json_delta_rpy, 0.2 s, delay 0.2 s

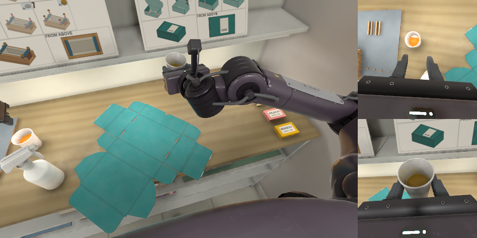R 542 -130 321, 94 5 -34, 5 -100 -1, 53. L 532 385 258, 43 25 -87, 2 -96 -26, 39. Base. Head -16 54. Camera 127 -21 654, 56 -16 -81, -28 -96 0

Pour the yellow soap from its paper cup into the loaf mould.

{"right": {"grip": 0.47}, "base": {"forward": -2.8, "left": 32.2, "turn_left": 0.0}}
